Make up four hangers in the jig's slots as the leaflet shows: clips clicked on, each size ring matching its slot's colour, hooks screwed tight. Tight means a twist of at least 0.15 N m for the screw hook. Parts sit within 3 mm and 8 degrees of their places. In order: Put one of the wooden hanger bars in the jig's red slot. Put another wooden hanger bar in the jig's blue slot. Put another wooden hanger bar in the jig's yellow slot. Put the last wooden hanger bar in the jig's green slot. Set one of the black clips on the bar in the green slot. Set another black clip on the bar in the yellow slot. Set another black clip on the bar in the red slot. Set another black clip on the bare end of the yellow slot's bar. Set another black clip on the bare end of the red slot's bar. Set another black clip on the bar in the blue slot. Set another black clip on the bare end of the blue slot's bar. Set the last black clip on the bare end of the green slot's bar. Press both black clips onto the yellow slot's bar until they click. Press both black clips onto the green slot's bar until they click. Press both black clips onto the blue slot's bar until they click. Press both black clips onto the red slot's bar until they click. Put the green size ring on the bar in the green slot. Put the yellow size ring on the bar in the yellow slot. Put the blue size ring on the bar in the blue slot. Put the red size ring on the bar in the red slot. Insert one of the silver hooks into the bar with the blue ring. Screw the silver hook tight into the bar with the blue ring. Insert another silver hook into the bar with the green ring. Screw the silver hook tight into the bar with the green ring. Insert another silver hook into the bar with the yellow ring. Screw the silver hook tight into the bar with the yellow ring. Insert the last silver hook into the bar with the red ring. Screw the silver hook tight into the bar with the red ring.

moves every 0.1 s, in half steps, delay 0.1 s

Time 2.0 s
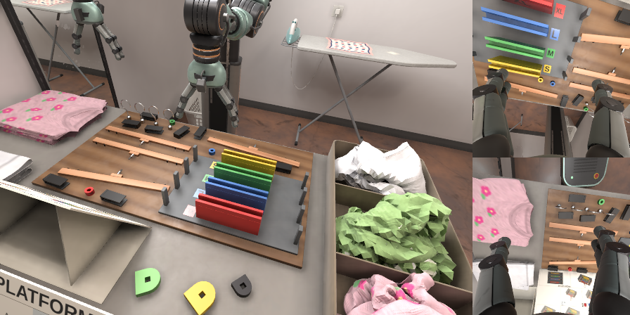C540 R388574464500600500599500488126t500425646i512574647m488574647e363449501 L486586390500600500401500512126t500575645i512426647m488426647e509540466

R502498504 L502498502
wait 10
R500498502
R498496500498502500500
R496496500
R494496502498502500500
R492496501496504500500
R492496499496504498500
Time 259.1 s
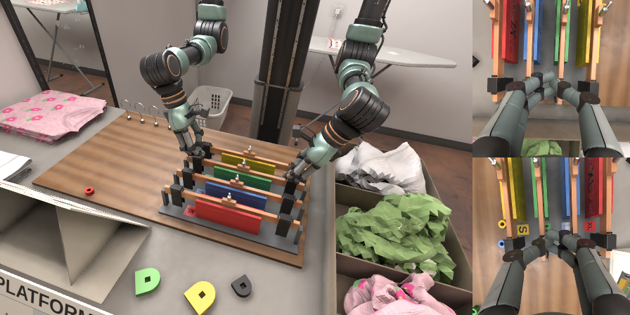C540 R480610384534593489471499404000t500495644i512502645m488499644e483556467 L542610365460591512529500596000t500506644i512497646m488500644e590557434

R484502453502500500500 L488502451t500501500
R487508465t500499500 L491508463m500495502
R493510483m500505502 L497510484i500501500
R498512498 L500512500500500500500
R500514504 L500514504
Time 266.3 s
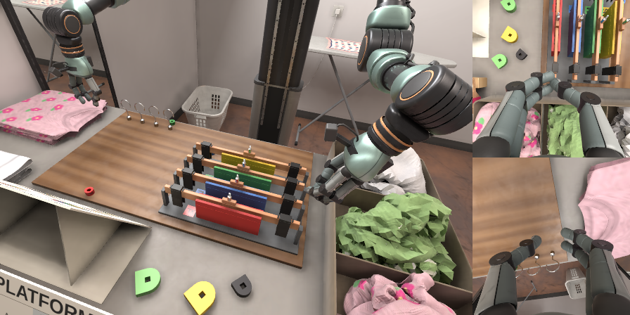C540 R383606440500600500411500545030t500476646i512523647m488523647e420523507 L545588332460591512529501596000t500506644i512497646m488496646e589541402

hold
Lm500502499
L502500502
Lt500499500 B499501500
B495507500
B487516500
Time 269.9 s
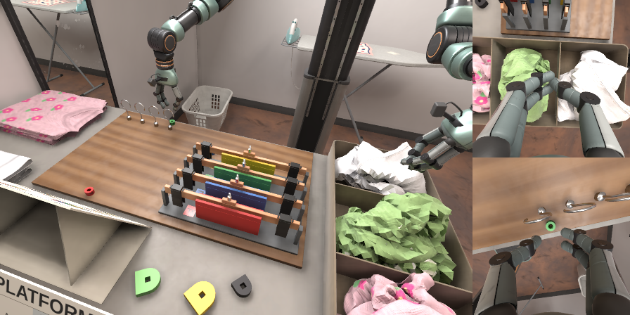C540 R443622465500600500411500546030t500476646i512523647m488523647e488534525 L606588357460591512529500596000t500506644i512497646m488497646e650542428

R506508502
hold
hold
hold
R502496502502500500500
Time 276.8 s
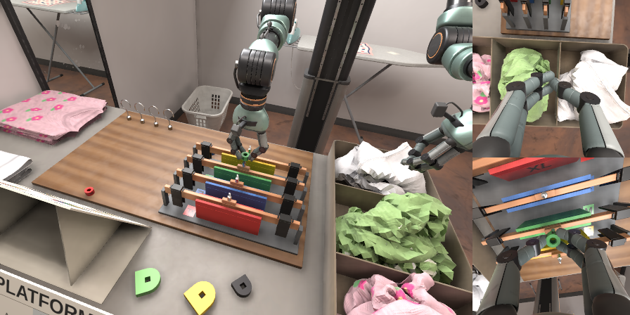C540 R513606379500600500411500545012t500485646i512515647m488514646e533535455 L607588357460591512529501596000t500506644i512497646m488497646e651542428

hold
hold
R500498504
hold
R500498504
R498498504
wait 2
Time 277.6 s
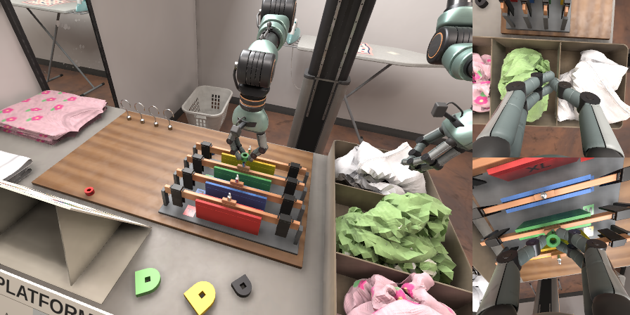C540 R513607379500600501411500545012t500485646i512515647m488514646e532534455 L607588357460591512529501596000t500506644i512497646m488497646e651542428

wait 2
R502498506498500500500
R502502506
R502506504
R502508502
R502510504
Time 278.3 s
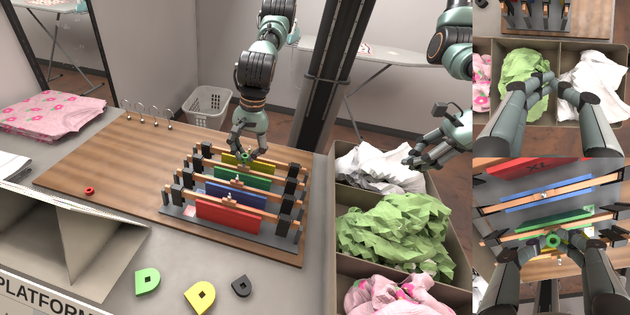C540 R513607379500600500411500545012t500485646i512515647m488514646e533535456 L607588357460591512529501596000t500506644i512497646m488497646e651542428

R500510504
R500508504
R500508502
R500508502
R500510504
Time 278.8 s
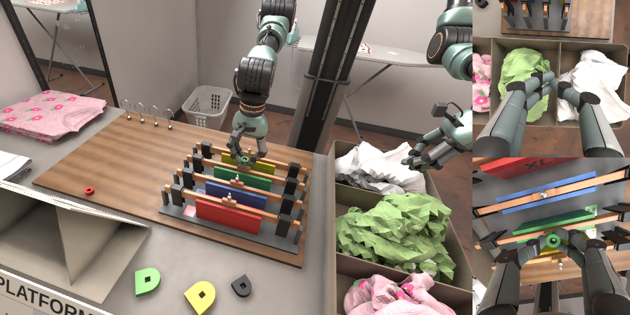C540 R513610379500600500411500545012t500486646i512515647m488514646e532534455 L607588357460591512529501596000t500506644i512497646m488497646e651542428

R500508504
R500506504
hold
hold
hold
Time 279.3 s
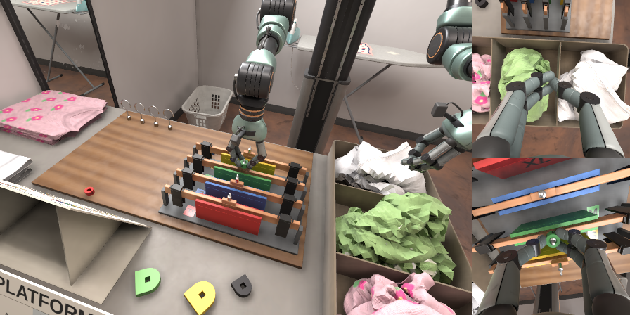C540 R513613379500600500411500545012t500485646i512515647m488514646e532533454 L607588357460591512529501596000t500506644i512497646m488497646e651542428

Rt500505499i500496499m500496499
Rt500500501i500499500m500499500
Rt500499500i500502500m500502500
Rt500498499i500503500m500503500
Rt500497499i500504500m500504500
Rt500494499i500505500m500505500
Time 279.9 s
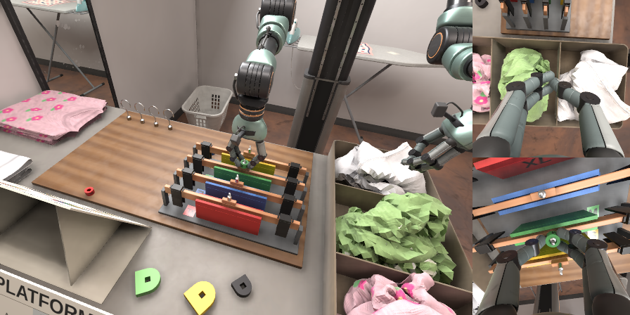C540 R513613379500600500411500545016t500483646i512517647m488516647e532533454 L607588357460591512529501596000t500506644i512497646m488497646e651542428

Rt500496500i500503500m500503500
hold
hold
hold
R500494504
R500486504
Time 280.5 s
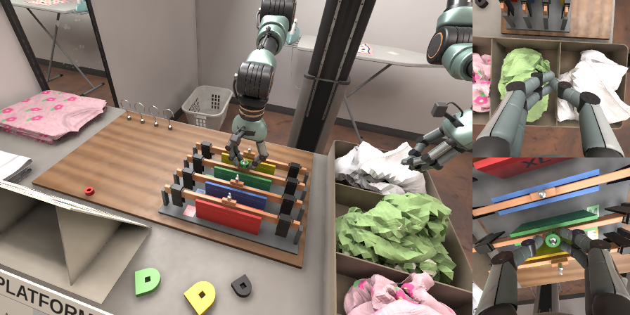C540 R513613379500600500411500545025t500479646i512521647m488520647e532533454 L607588357460591512529501596000t500506644i512497646m488497646e651542428

R500476504
R500464502
R498458506t500497500i500502500m500503500
R495456514500502500500
R486464529
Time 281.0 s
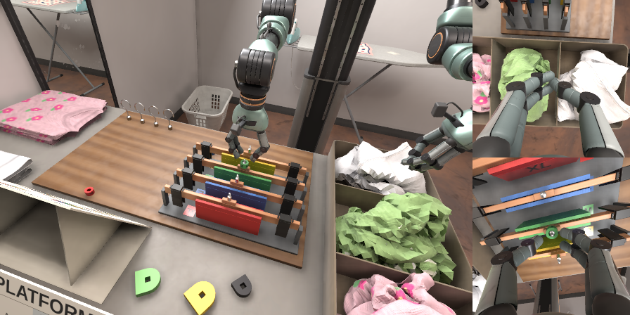C540 R512604380500600499411500546028t500477646i512522647m488522647e533537458 L607588357460591512529500596000t500506644i512497646m488497646e651542428

R476482548500502498500
R468502571500504498500
R463518589
R464528601
R472532599502498500500
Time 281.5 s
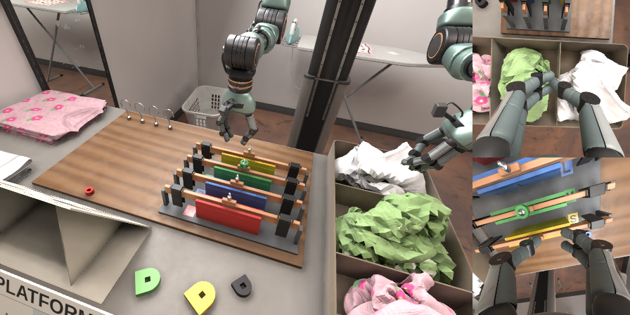C540 R505605397500600499412501548030t500476646i512523647m488523647e530546471 L607588357460591512529500596000t500506644i512497646m488497646e651542428

R479540586
R487550565500498500500
R493558543500496500500
R498560522
R501552510
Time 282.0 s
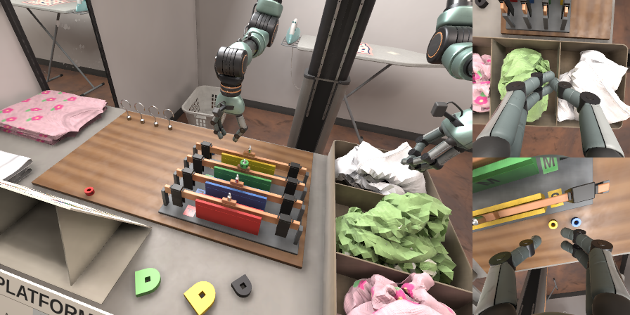C540 R501618415501600500411501545030t500476646i512523647m488523647e527554490 L607588358460591512529501596000t500506644i512497646m488497646e651542428

R502536504500500502500
R500518502
R502504500
hold
R500498502
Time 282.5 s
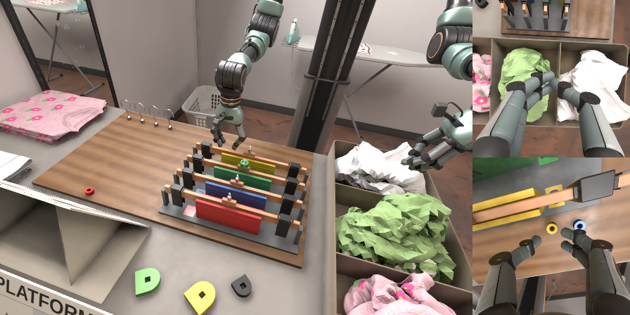C540 R501625415500600500411500545030t500476646i512523647m488523647e527554490 L607588357460591512529501596000t500506644i512497646m488497646e651542428

R500498502
hold
hold
R502498500
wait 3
R500510502
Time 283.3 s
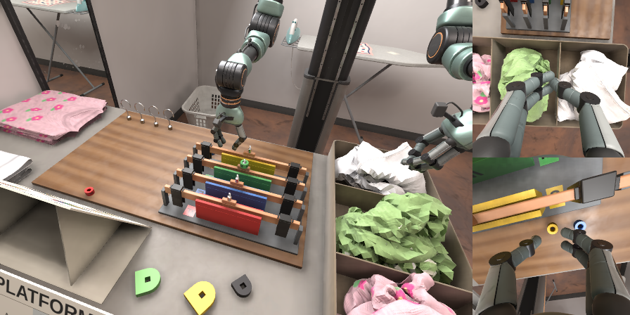C540 R501625415500600500411500545030t500476646i512523647m488523647e527554489 L607588357460591512529501596000t500506644i512497646m488497646e651542428

R500522502
R500534502
R502538502
R502534504
R500526504t500505500i500495500m500496500
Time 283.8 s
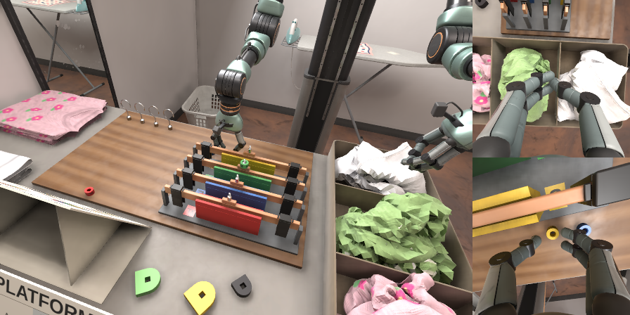C540 R501633415500600500411500545030t500476646i512523647m488523647e528553487 L607588357460591512529501596000t500506644i512497646m488497646e651542428

R500518502t500506500i500494500m500495500
R500512502t500506500i500494500m500495500
R500506502t500506500i500494500m500495500
Rt500506500i500494500m500495500
Rt500506500i500494500m500495500
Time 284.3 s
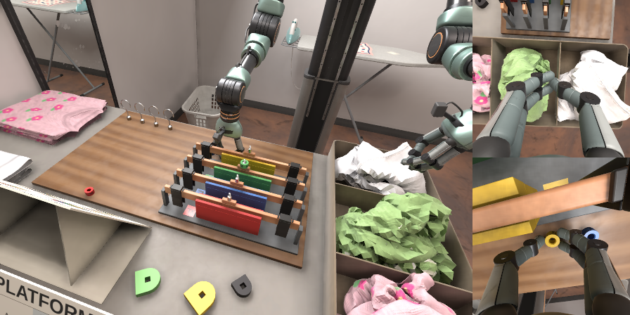C540 R501638415500600500411500545018t500482646i512517647m488518647e528553486 L607588357460591512529501596000t500506644i512497646m488497646e651542428

Rt500502499i500498499m500499499
Rt500505498i500496498m500497499
Rt500509496i500493497m500494498
Rt500511495i500492496m500492497
Rt500510496i500492497
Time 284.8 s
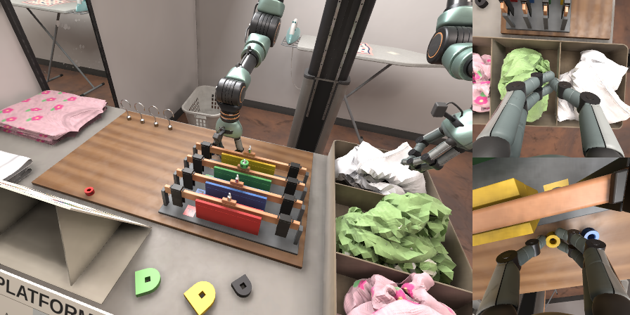C540 R501638415500600500411500545013t500485646i512514647m488516647e528553486 L607588357460591512529500596000t500506644i512497646m488497646e651542428

Rt500510496i500492497m500492497
R498498504
hold
R500498502
hold
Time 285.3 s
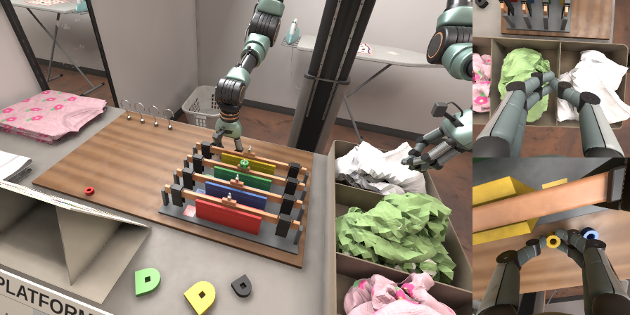C540 R500638415500600500411500545012t500486645i512514646m488515646e527553486 L607588357460591512529501596000t500506644i512497646m488497646e651542428

hold
R500486502
R500470502
R502452500
R504436496
R513420483
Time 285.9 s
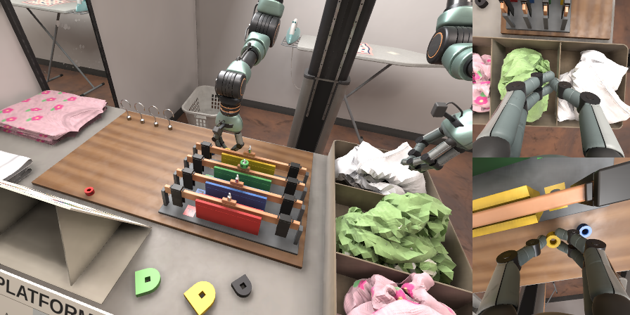C540 R501628414500600500411500545012t500486645i512514646m488515646e528554488 L607588357460591512529500596000t500506644i512497646m488497646e651542428

R526412470
R536410455
R544414446
R546424446
R542436452
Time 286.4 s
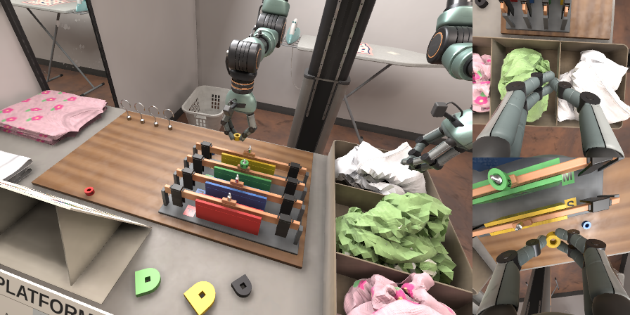C540 R510605402500600500411500545012t500486645i512514646m488515646e534551479 L607588357460591512529500596000t500506644i512497646m488497646e651542428

R535458463
R530478470
R520506480
R511526491
R506530498
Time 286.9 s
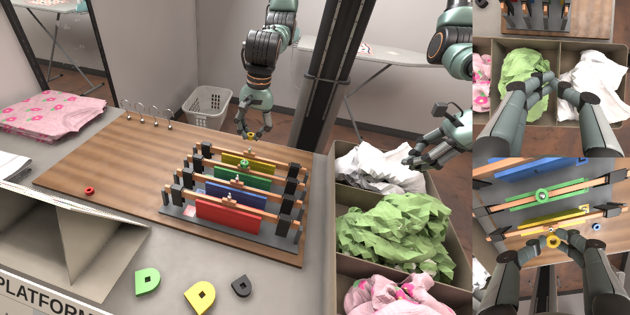C540 R517602395500600500411500545012t500486645i512514646m488515646e538548472 L607588357460591512529501596000t500506644i512497646m488497646e651542428

R502522502
hold
R498502504
hold
R500498502
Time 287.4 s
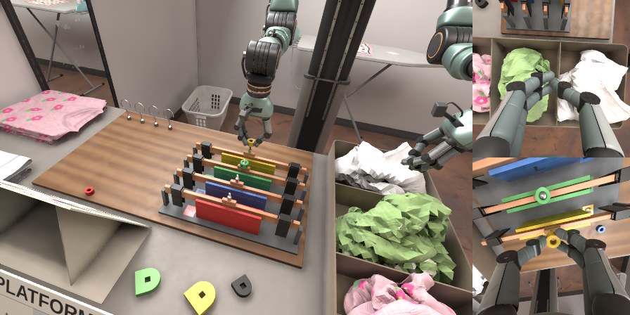C540 R518606394500600500411500545012t500486645i512514646m488515646e539548472 L607588357460591512529501596000t500506644i512497646m488497646e651542428

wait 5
R502500502
R502502502500502500500
R500506502
R500508502
R500510502
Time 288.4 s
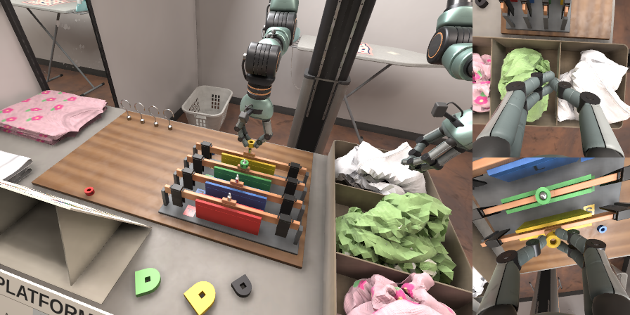C540 R518607394500600500411500546012t500486645i512514646m488515646e539548472 L607588357460591512529501596000t500506644i512497646m488497646e651542428

R500508502
R500508502
R500510504
R500510504
R500510502
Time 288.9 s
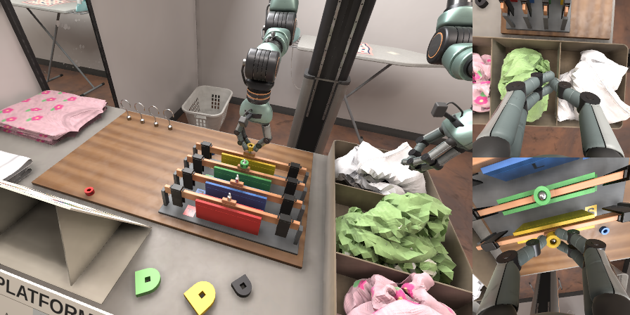C540 R518611394500600500411500546012t500486645i512514646m488515646e539548472 L607588357460591512529501596000t500506644i512497646m488497646e651542428

R500510502
R500508502
R500506502
hold
hold
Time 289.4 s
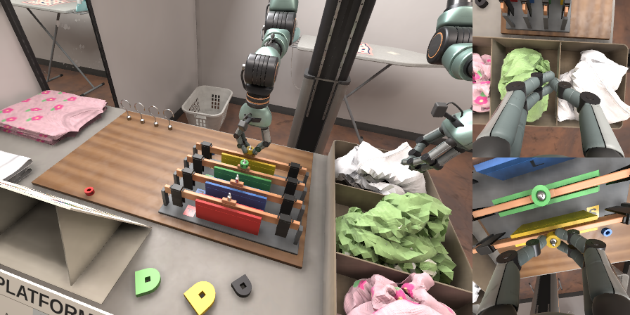C540 R518613394500600500411500546012t500486645i512514646m488515646e538548471 L607588357460591512529501596000t500506644i512497646m488497646e651542428

hold
Rt500505498i500496499m500496499
Rt500501500i500499500m500499500
Rt500498500i500501500m500502500
Rt500497500i500503500m500503500
Rt500496500i500504500m500504500
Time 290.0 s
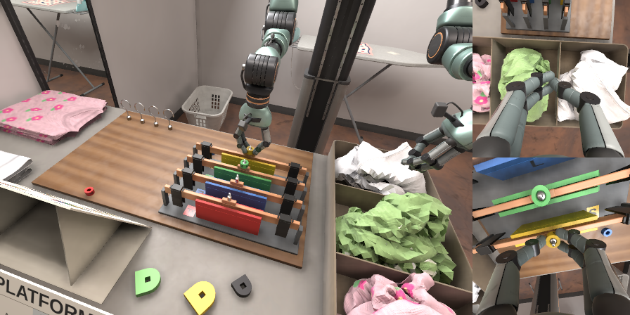C540 R518613394500600500411500546015t500484646i512515647m488517647e538548471 L607588357460591512529501596000t500506644i512497646m488497646e651542428

Rt500495500i500505500m500505500
Rm500503500
Rm500501500
Rm500499500
hold
R500494502
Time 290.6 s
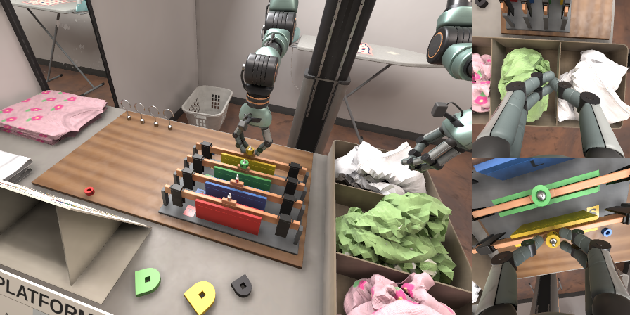C540 R518613394500600500411500546025t500478646i512520647m488521647e538548471 L607588357460591512529501596000t500506644i512497646m488497646e651542428

R500488502
R500476504
R500464504
R496456506500498500500t500497500i500503500m500503500
R487454511500496500500
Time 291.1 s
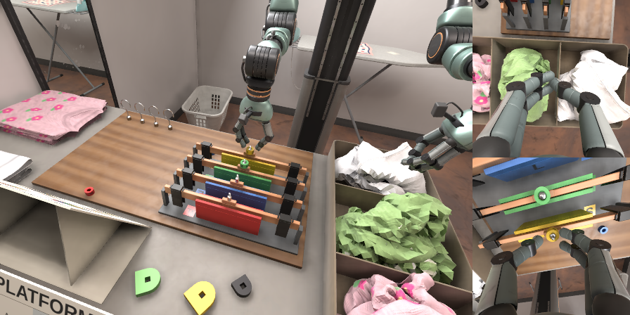C540 R517606395500600500411500545026t500478646i512521647m488521647e539548472 L607588357460591512529501596000t500506644i512497646m488497646e651542428

R470464525500492500500t500498500i500502500
R453484540500488498500m500501500
R438506553500482498500
R425520566500476500500
R422528573500474500500
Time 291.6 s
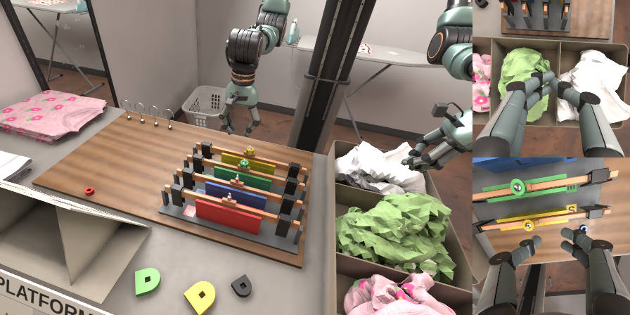C540 R506603404501600500406501535030t500476646i512523647m488523647e531551479 L607588357460591512529500596000t500506644i512497646m488497646e651542428

R422532575500472500500
R433540564500474500500
R450550550500480500500
R471556532500488500500
R487560517
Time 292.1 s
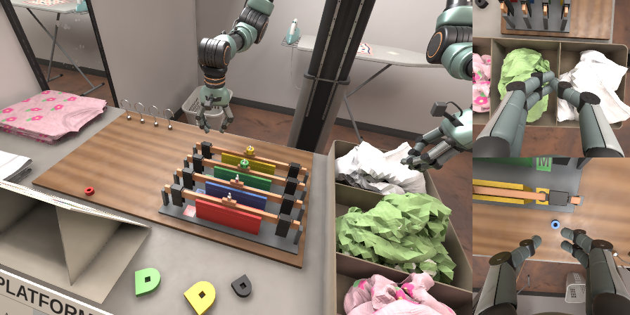C540 R488615420501600500401501513030t500476646i512523647m488523647e517552494 L607588358460591512529501596000t500506644i512497646m488497646e651542428

R499554508500498502500
R502536502
R502520502
hold
hold
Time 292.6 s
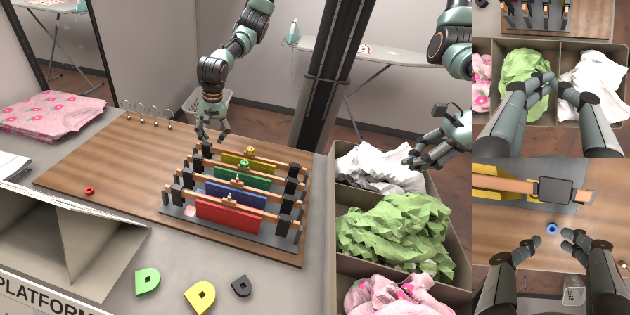C540 R487626421500600500401500512030t500476646i512523647m488523647e518552494 L607588357460591512529501596000t500506644i512497646m488497646e651542428

hold
R502510502
R502524500498500500500
R502534500
R502538502
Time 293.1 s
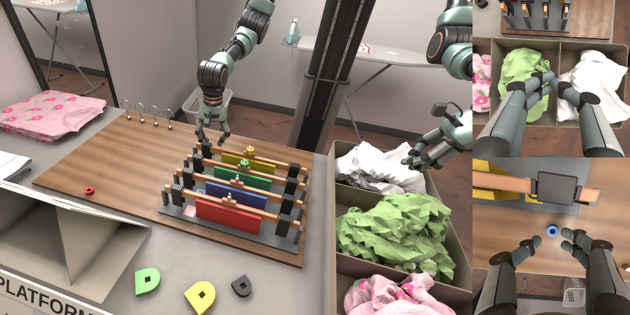C540 R487629421500600499401500512030t500476646i512523647m488523647e518552493 L607588358460591512529501596000t500506644i512497646m488497646e651542428

R502532502
R500526502t500505500i500495500m500496500
R500518502i500494500m500495500
R502510502t500506500i500494500m500495500
R502504502t500506500i500494500m500495500
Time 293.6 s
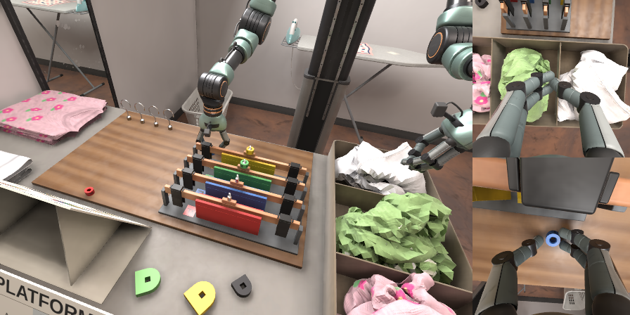C540 R487638421500600499401500512021t500481646i512518647m488519647e519552490 L607588357460591512529501596000t500506644i512497646m488497646e651542428

Rt500505500i500494500m500495500
Rt500506500i500494500m500495500
Rt500502499i500498499m500499499
Rt500505498i500496498m500497499
Rt500509496i500493497m500494498
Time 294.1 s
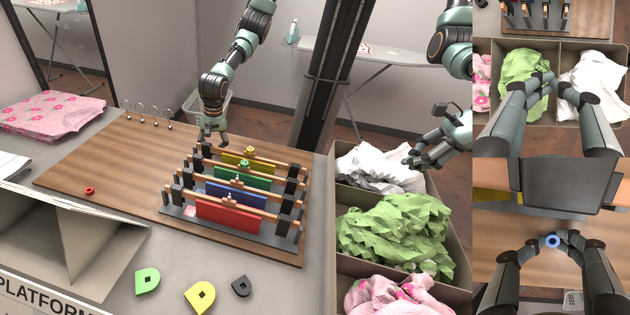C540 R488638421500600499401500512015t500483646i512515647m488516647e519551490 L607588358460591512529501596000t500506644i512497646m488497646e651542428

Rt500511495i500492496m500492497
Rt500510496i500492497
hold
hold
R500486502
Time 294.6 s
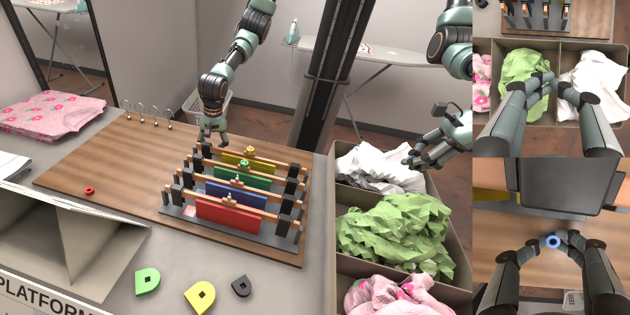C540 R487638421500600499401500512013t500485645i512514646m488515646e519551490 L607588357460591512529501596000t500506644i512497646m488497646e651542428

R502472502
R506456500
R514446499
R536442493502498500500
R561440485502496500500
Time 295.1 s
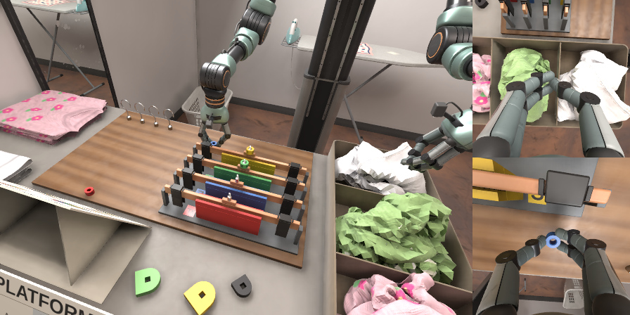C540 R490628421500600499401500512013t500485645i512514646m488515646e520553493 L607588358460591512529501596000t500506644i512497646m488497646e651542428

R579438484502496500500
R585434483502496500500
R581432489
R574432498500502500500
R560438503500504500500
